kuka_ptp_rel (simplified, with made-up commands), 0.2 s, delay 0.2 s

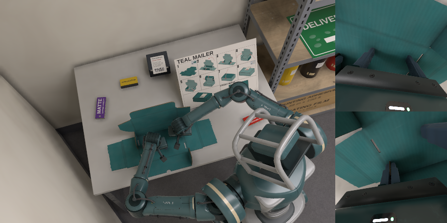R joints 95 -12 -115 69 -87 72 -64, 465 98 822, 17 -11 -98, 57 82 1, 3. L joints 80 53 -94 102 78 -74 31, 474 245 816, 11 -4 -99, 34 94 0, 88. Torso joints 342. Base. Camera -62 430 2324, 40 -21 -89, -60 -80 -8

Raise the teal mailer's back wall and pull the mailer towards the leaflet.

R: PTP_REL {A1 1.42, A2 6.62, A3 -1.29, A4 6.86, A5 -1.52, A6 -1.43, A7 0.57}
R: GRIP(0.0)
L: PTP_REL {A1 -0.09, A2 -5.98, A3 0.04, A4 -1.14, A5 -0.88, A6 -1.06, A7 4.45}
